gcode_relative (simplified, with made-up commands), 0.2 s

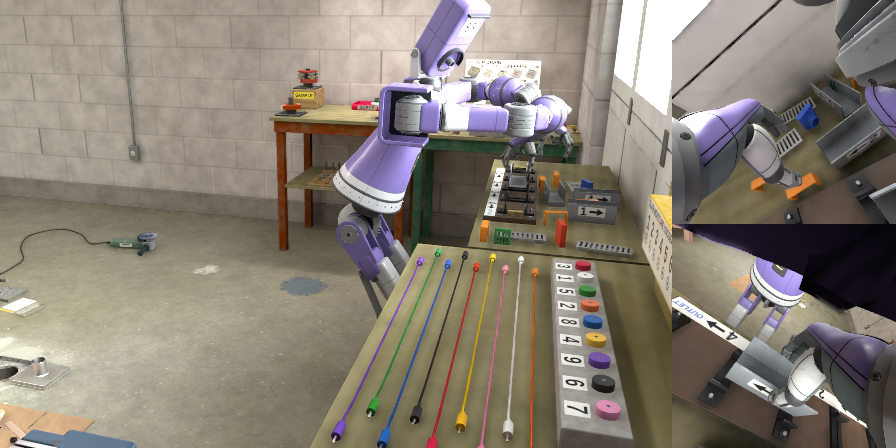R 370 141 1002, 0 0 -100, -100 0 0, 48, tips 15 14 124, 24 77 125, 6 77 125, -10 42 56. L 481 277 1031, 0 0 -100, -100 0 0, 68, tips 15 -5 124, 24 -88 125, 6 -88 125, -10 -40 66. Base. Camera 398 -2095 1499, -27 91 -31, 96 29 0

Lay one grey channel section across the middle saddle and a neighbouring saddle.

T1 G91 G1 X0.3 Y1.0 Z-0.5 A0.0 B0.0 C0.0 S33.8
T2 G91 G1 X0.0 Y0.0 Z0.0 A0.0 B0.0 C0.0 S67.7
